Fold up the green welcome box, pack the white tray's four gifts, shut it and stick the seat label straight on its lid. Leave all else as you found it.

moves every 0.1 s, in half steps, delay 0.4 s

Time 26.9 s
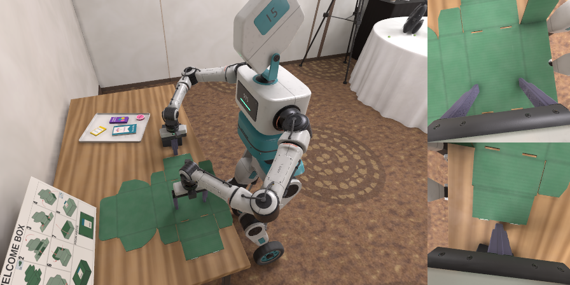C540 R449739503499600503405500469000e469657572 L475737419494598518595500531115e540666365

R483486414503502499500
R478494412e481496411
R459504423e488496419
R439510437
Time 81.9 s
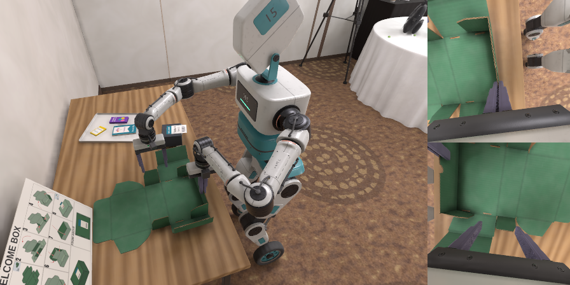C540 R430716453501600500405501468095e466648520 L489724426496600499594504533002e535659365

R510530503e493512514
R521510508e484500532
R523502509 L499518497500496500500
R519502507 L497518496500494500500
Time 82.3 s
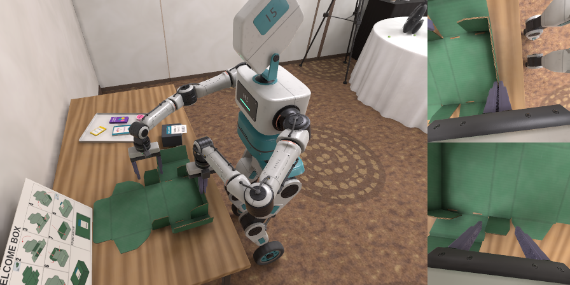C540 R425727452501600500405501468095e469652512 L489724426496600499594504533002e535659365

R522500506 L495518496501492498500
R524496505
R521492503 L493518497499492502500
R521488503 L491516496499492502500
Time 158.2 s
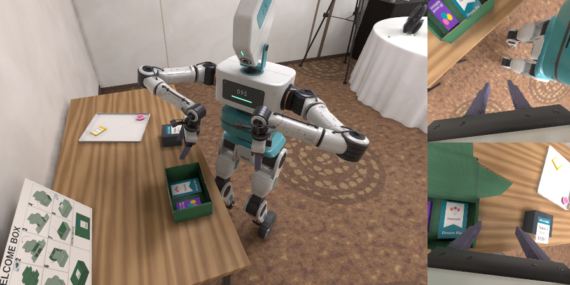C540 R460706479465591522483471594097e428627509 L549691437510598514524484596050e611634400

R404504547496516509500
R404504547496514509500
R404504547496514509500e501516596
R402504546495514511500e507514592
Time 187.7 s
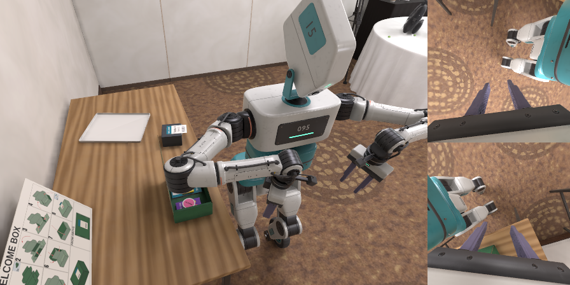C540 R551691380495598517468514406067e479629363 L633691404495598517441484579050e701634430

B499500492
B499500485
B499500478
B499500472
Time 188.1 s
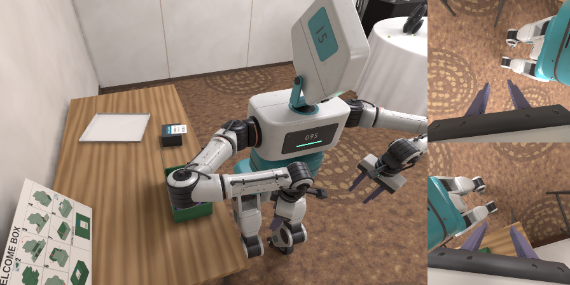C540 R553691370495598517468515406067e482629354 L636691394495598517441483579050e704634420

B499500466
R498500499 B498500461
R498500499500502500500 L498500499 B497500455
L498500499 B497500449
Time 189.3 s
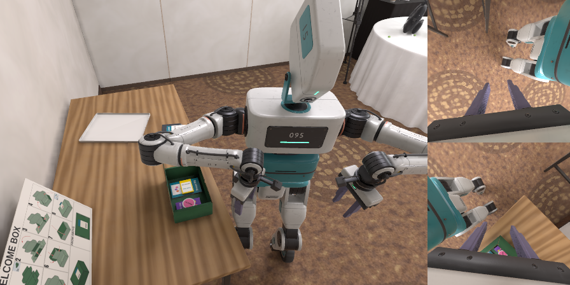C540 R527691386501598517437514424067e454630395 L613691380501598517471484594050e685634380

B495501419
B495501418
B495500418
B495500417
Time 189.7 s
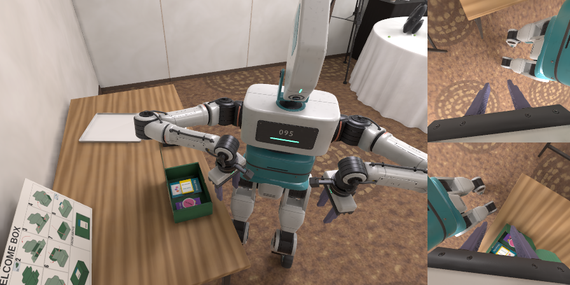C540 R513691401505598517421514440067e444630426 L595691375505598517494484598050e666634359

B495500418
B495501419
L500500500 B495501420
B495500422
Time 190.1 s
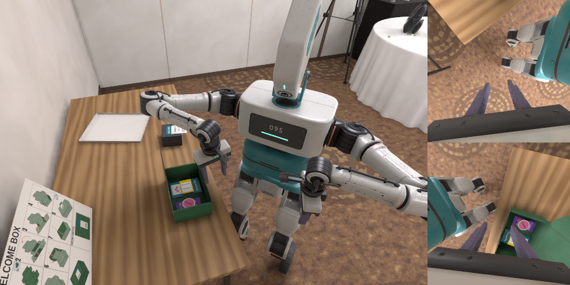C540 R502691420509598515409514462067e441630462 L575691374509598515519484597050e639634341

B495500425
B495500428
B496500431
B496500435
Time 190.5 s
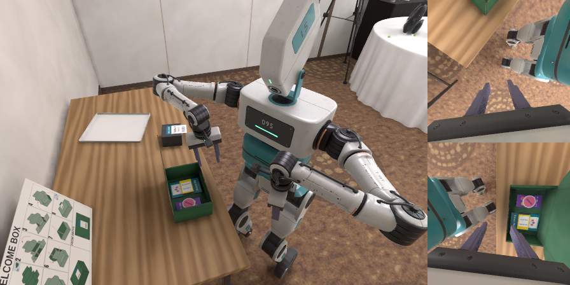C540 R496691441513598512402514486067e448630497 L555691379513598512543484589050e609634330

B496500440
B497500444
B497501449
B497501454
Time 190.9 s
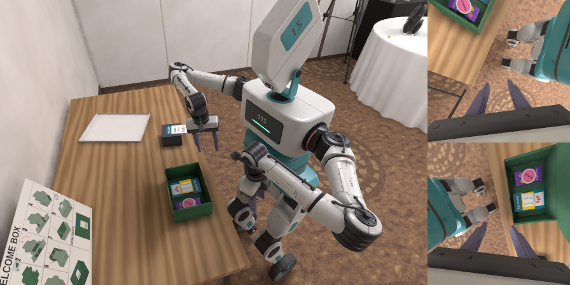C540 R496691461515598509401514509067e462630526 L539691387515598509562484577050e581634327

B497500460
B498500465
L500500500 B498500471
R499500497 L501500498 B499500478
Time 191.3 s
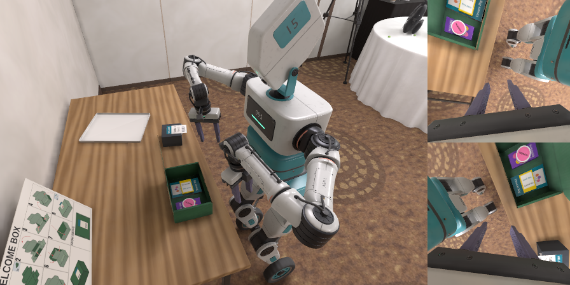C540 R498691476516598506404514526067e476630546 L528691396516598506574484565050e558634329

B499500484
L501500498 B499500490
hold
hold
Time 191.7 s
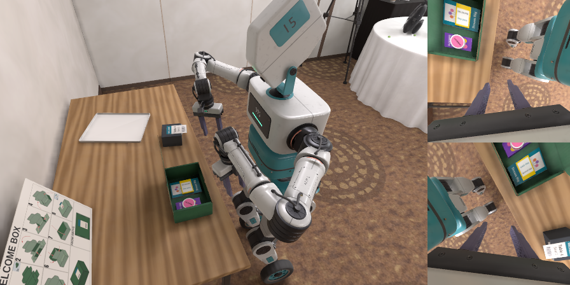C540 R501691485517598504408514536067e488630557 L522691402517598504581484556050e545634333

hold
hold
R497500501 L497500496502500501504
R479502501495494502500 L481504480506504505500
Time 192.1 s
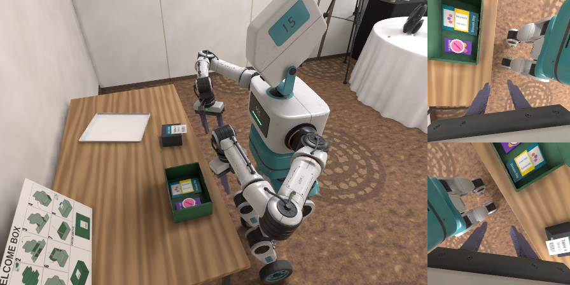C540 R503691488517598504409514539067e491630560 L521691404517598504583484554050e541634334

R459504502488486503503 L461506461513508511510
R440506505482480505500 L442508445517510515500
R426508507479476507504 L428510432521514521506
R421508507478474509500 L425512424523516522500
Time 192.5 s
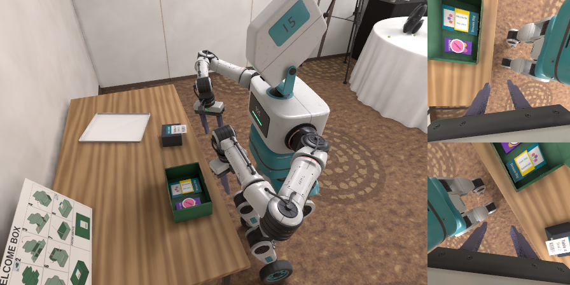C540 R502691488517598504409514539067e491630560 L521691403517599504583484554050e542634333

R421508507478474509500 L426512422521514521505
R421508507478474509500 L425510424520514523500
R421508507478474509503 L424508428522514524504
R421508507479474507500e509508509 L418508434525512521500e507510499
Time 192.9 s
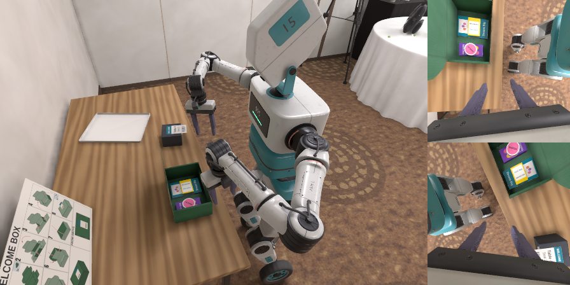C540 R490692489514599493404515524071e495634567 L508693392507598516589487545066e555639327

R422506505479474507500 L411508446528510520500e485510504
R421506507478474509500 L402508464532506517500e459516511
R422508505476474508500 L398506482533502514500
R417506493472478507500 L395504496534500512500
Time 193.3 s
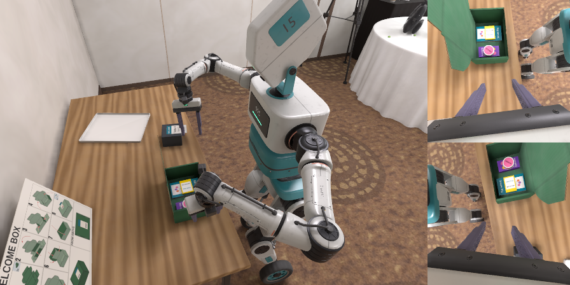C540 R472694490511597479401511502074e499638571 L492695375494594533594495533075e565642324

R413506483470484503503 L398502509532498511500
R410506470470492499500 L424502533521498508500
R413504460468498493500 L458500551509500504500
R421502453468500493500 L482498538
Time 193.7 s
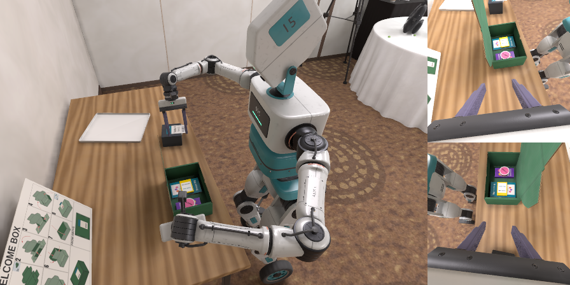C540 R455696492512593464402505480074e498641570 L471697366485582555596499527075e556646327

R428502446469502494503
R458502440480502495500e468508432
R489500439492500498500
R502496459
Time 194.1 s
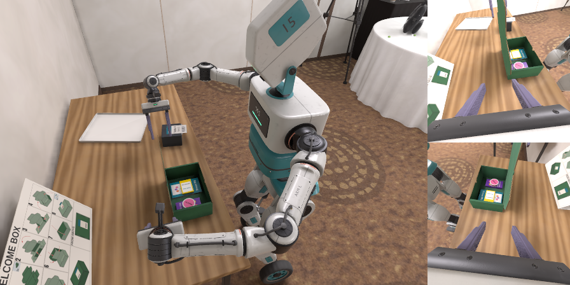C540 R435697486517581444404501472074e490646559 L455697371481571568596500527075e543651334

hold
hold
hold
hold
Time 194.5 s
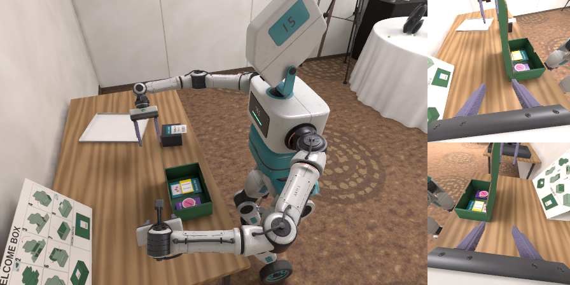C540 R426697474520571432404501472077e483649544 L454697373481571568596500527075e542651334

hold
R503502493 L498500508
R505502485 L495500515500498500500
R505500480 L494500517
R507500481 L497500516
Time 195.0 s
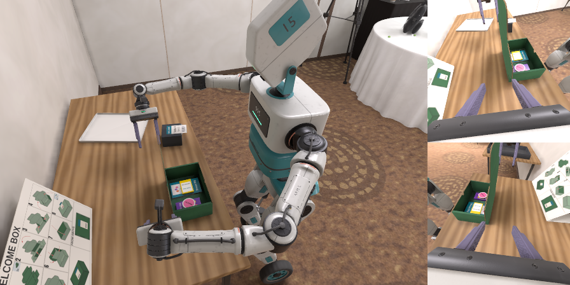C540 R426697472520571432404500472077e483649544 L455697373481571568596500527075e542651334

R506500483 L497500516
R505500485500502500500 L497500516
R510500485 L500500518
R515500487 L506498520e510494494
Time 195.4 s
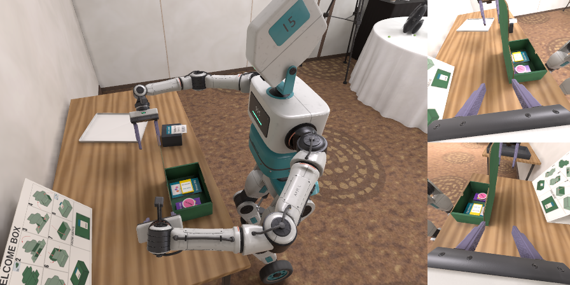C540 R427697469520571432404500472077e483650544 L454697375480571568596500528075e542651334

R521500488 L514498522
R528500489 L517498526
R535500488 L520498527
R538500485 L523498531
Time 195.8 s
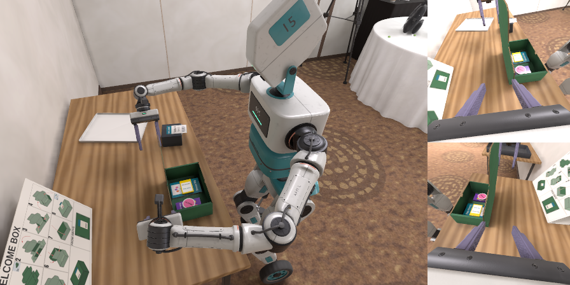C540 R428697468519572433404500472077e483650545 L454697377481571567596500527075e542651334

R542502482 L526500534
R538502485e515496529 L526500533
R524502492e507496517 L516500521
hold
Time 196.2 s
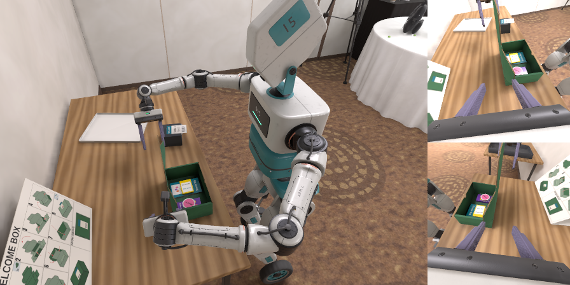C540 R433697468520572433404500472077e485651550 L459697379481572567596500527075e546650332

hold
R501500498
R504500495 L501500503
R514500485 L503500512
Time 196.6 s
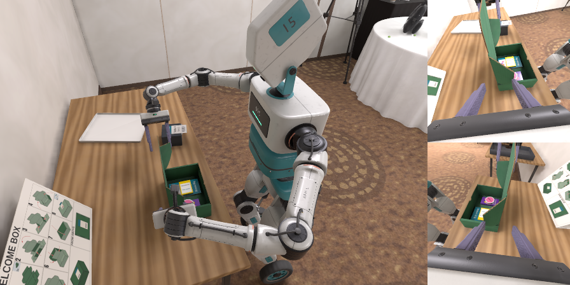C540 R440697466519571432404500472076e488651555 L464697385480571567596500528075e551651329

R526502473500504500500 L505500522500502500500
R527502466 L506500529
R523502471 L504502533
R518500471 L500502533
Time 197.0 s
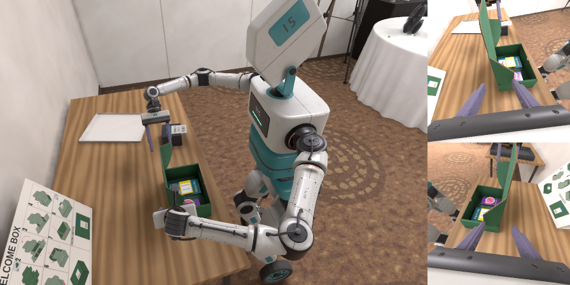C540 R441697465520571432404500472077e488651556 L464697386480571568596500528075e551651329

R514500471 L496500531
R509500471 L495500529
R507500477 L495500524
R504500487 L498500514
